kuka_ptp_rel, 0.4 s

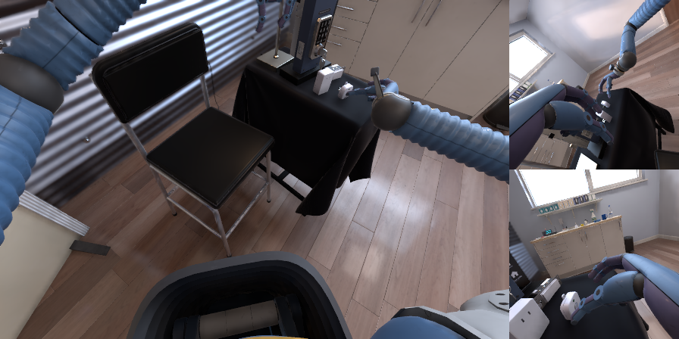R joints 27 76 -28 130 3 -78 150, 695 -502 841, 86 12 -49, 20 -97 10, 70, tips 15 -2 143, 24 84 142, 6 84 142, -9 32 71. L joints 93 13 -60 82 106 -75 -33, 741 -176 1034, -4 -21 -98, 17 96 -21, 42, tips 15 -13 144, 24 -70 142, 6 -69 142, -9 -31 71. Torso joints 222. Camera 144 -19 1250, 57 -13 -81, -18 -98 3

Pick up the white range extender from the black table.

R: PTP_REL {A1 2.36, A2 -5.42, A3 -1.57, A4 -2.47, A5 -2.33, A6 -0.85, A7 -3.35}
R: GRIP(70.3)
